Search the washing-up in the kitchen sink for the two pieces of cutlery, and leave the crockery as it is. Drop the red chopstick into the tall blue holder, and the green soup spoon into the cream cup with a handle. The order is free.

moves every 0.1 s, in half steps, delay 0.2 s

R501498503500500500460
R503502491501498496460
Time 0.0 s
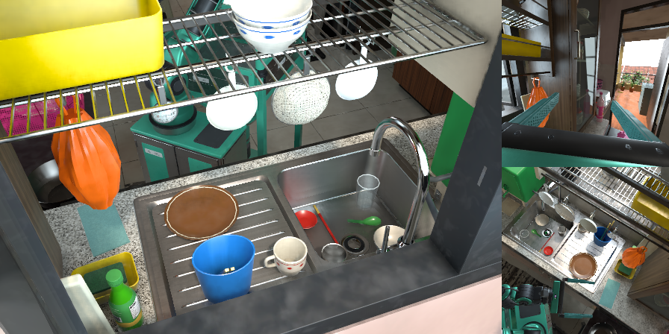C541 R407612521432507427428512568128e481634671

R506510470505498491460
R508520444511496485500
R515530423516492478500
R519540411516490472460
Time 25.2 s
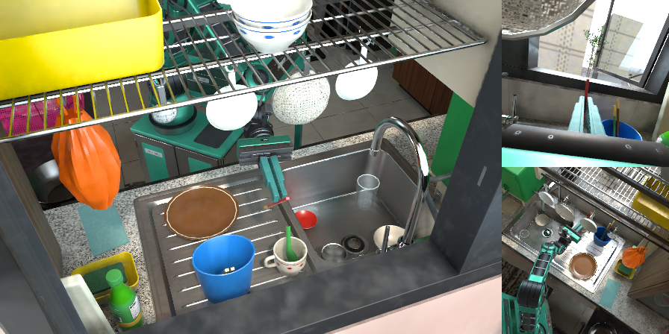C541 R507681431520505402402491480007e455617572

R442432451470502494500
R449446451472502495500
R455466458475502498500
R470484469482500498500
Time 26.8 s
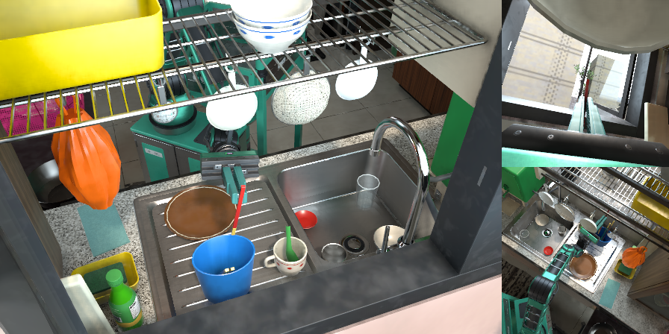C541 R490666415517474405402490485007e453623561

R494512492496498499500e516526470
R489530484494498500500e534540456
R492560485497498501500e551554454
R498580493502496501500e561560455
R503592499504496499500e548560451
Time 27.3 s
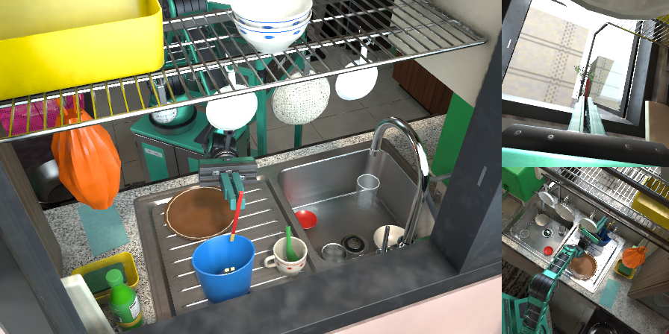C541 R488671412519472406402490484007e460627557

R503590503506496500500
R505576504
R505556504504498501500
R506546502504498499500
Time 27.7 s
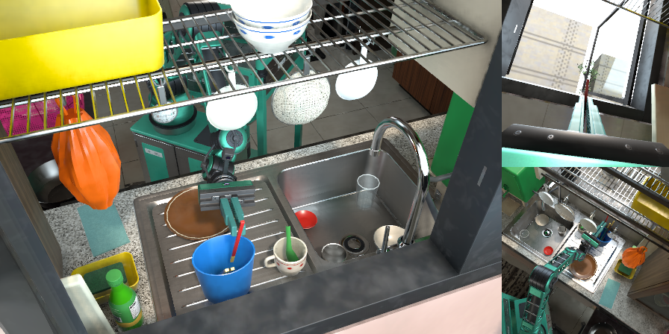C541 R488690411522476406403490480007e467636551

R501532503
R501518503502500501500
R501506503
hold
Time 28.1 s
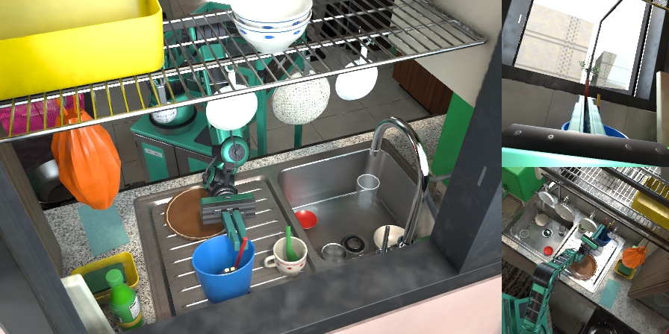C541 R489700411523478405403491479007e468640547

hold
hold
hold
R501498503500500500528
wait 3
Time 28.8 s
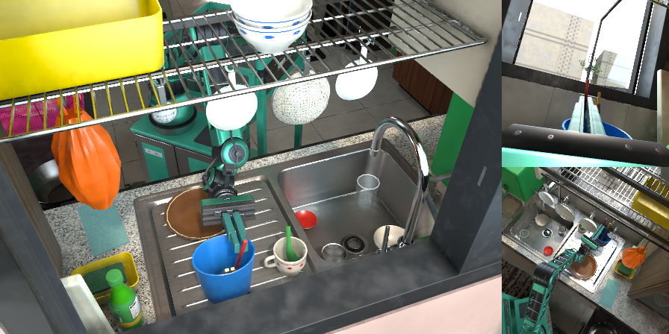C541 R489700411523478405403491478007e468639548

hold
hold
R499498510
R496496526
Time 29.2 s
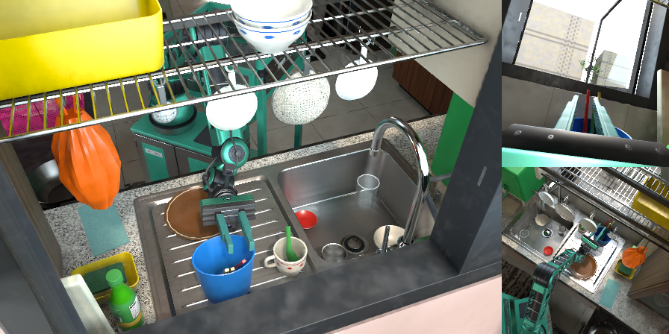C541 R489700411523478405403491478035e468639548

R490496543
R487494559
R484492573
R483496583e469490492
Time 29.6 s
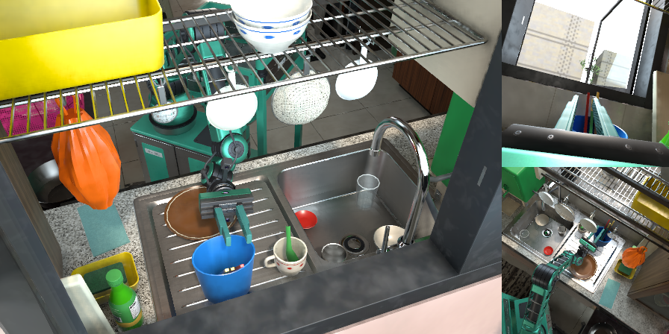C541 R487699420523479405403491478035e465636551

R481496582
R483496575
R490496560
R494496542498500499500e517526480
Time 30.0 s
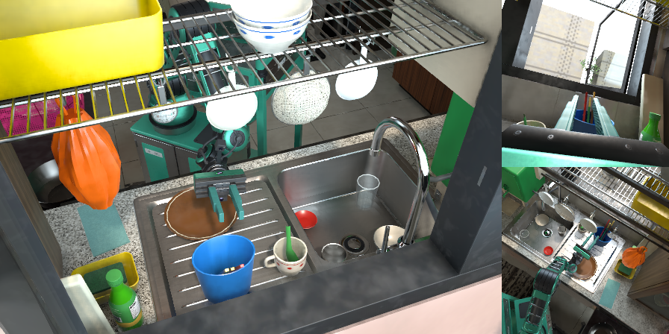C541 R483698437523479405403491478035e459632551

R496496524e527522488
hold
R501500504
hold
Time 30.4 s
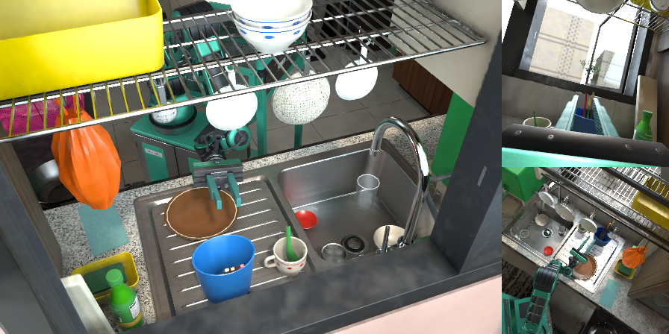C541 R481698442524479405403491478035e462634551

hold
hold
hold
hold
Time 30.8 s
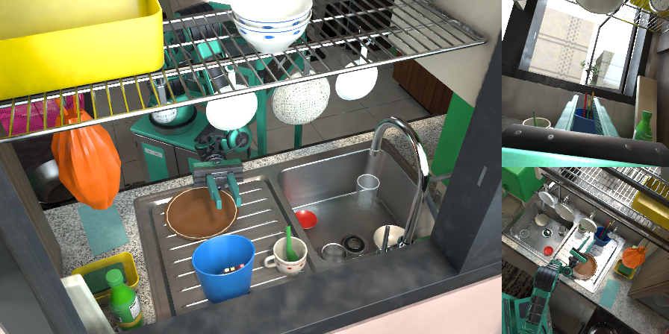C541 R482698442523479405403491478035e463634550

hold
hold
hold
hold
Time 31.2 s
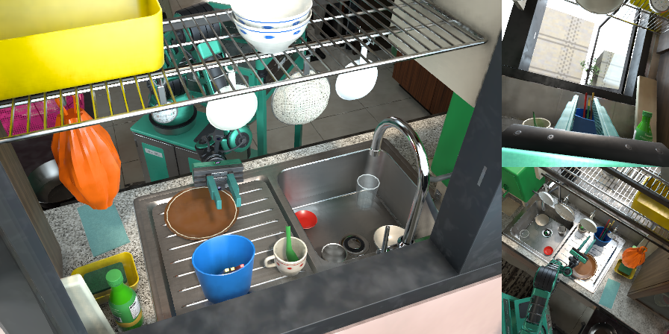C541 R482697442523479405403491478035e463634550

hold
hold
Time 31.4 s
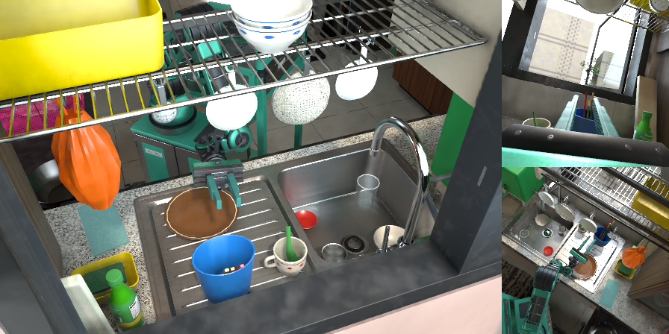C541 R482697442523479405403491478035e463634550

hold
hold
hold
hold
R500502506
done
